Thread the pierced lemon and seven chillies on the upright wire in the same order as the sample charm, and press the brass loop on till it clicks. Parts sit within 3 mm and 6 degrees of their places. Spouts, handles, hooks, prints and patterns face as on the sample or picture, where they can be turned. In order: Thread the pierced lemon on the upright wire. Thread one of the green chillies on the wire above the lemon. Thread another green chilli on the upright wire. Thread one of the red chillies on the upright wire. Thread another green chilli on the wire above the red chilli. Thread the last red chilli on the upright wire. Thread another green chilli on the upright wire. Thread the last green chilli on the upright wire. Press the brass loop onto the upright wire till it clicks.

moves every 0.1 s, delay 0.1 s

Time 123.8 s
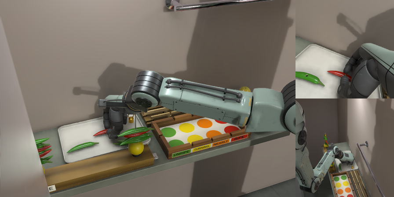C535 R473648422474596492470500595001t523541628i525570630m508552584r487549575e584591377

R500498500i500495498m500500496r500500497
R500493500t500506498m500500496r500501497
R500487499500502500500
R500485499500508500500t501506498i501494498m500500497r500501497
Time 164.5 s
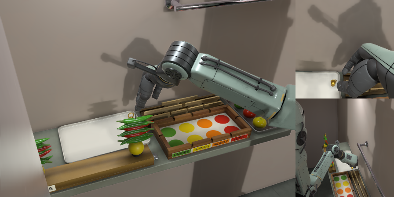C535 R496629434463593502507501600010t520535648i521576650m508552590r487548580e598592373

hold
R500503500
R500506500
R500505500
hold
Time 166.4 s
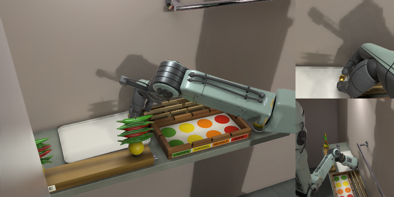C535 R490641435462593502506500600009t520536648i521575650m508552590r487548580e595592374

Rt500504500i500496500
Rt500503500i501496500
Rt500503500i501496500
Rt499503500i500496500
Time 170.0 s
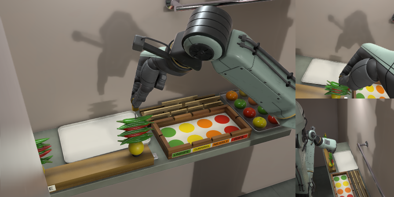C535 R495598394463593495488501599000t519548649i522562650m508554577r487551569e597592372

R501507500
R500509500
R500509500
R500509500
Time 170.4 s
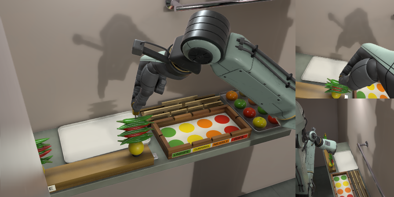C535 R495602394463593494488502599000t519549649i522562650m508554578r487551569e598592372

R500509500
R500508500
R500510499t502508498i501493498
R500513499t502509497i501492497
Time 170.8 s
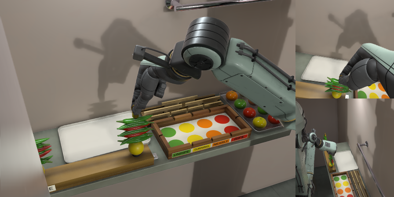C535 R495603394462592494488502599000t520549649i522562650m508554578r487551569e600592372

R499515500t502510497i502490497m500500499r500500499
R500518500t500511496i502488496
Rt500512496i502487495
Rt500513496i502486495m500500499
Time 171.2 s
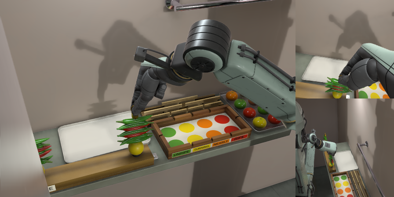C535 R495603394461592494488502599000t521548649i523560650m508554577r487551568e601592372

R499512500i502487495r500501499
R499507499
R499502500
R500497500
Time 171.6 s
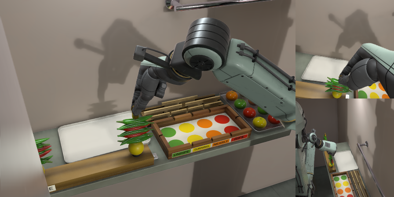C535 R495603394462592494488502599000t520548649i523560650m508554576r487552567e600592372

R500495500
R500493500
hold
hold
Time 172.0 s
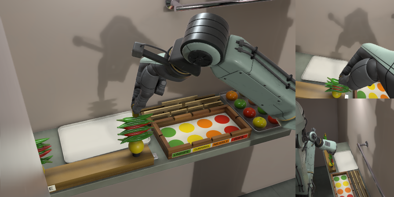C535 R495601394463593494488502599000t519548649i523560650m508554576r487552567e598592372

R500499500
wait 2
R500502500
R500505500t502510497i502490497
R501504500t501504499i501497499
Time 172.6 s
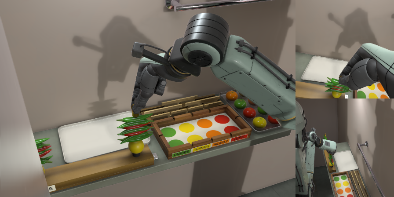C535 R495602394463593494488502599000t519548649i523561650m508554576r487552567e599592372

Rt500499500i499500500
Ri500501500
Rt500500499i500501500
Rt500500499i500502500
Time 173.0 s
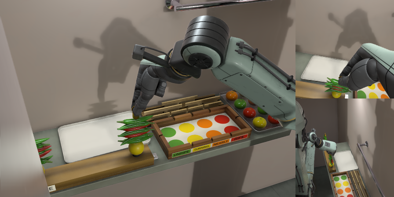C535 R495603394463593494488502599000t519545649i523560650m508554576r487552567e599592372

Rt500499499i499505500
Rt501496499i498513500m500499504r500498503
R500500500t500492499i497519498m500498508r500497507
Rt500489500i497522500m500498509r500497508
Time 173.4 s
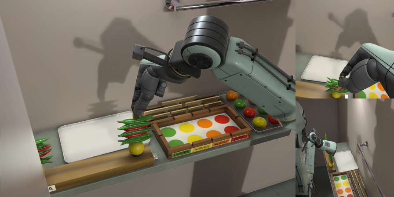C535 R495603394463593494488502599001t519541648i522569650m508553580r487550570e599592372

Rt500494500i499509500m500497505r500498508
Ri500501501m500499504r500499506
Rt500501500m500500503
Rm500502504
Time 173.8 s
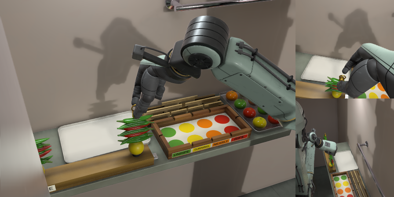C535 R495603394463593494488502599010t519535648i521578650m508551587r487548579e599592372

R500499500i500499500m500501502
R501494500i500499500m500501502
R502488500
R506480501
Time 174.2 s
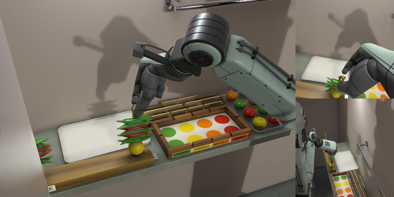C535 R496600394463593494488502599010t519535648i521577650m508552589r487548579e598592372

R510475502
R518473502
R523474502
R519481502
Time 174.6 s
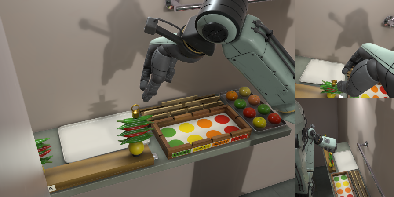C535 R503588395463593494488502599010t519535648i521577650m508552589r487548579e597592372

R512489502
R506495501
hold
hold
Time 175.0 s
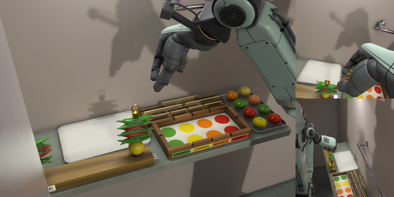C535 R507585395463593494488502599010t519535648i521577650m508552589r487548579e598592372

hold
hold
hold
hold
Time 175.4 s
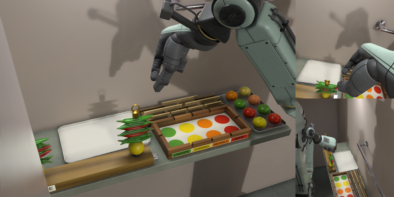C535 R507585395463593494488502599010t519535648i521577650m508552589r487548579e598592372

hold
hold
hold
hold
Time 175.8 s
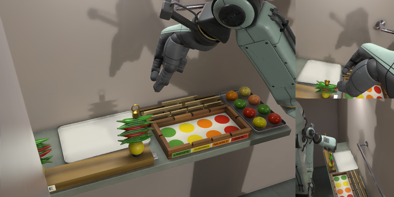C535 R507585395463593494488502599010t519535648i521577650m508552589r487548579e598592372

done
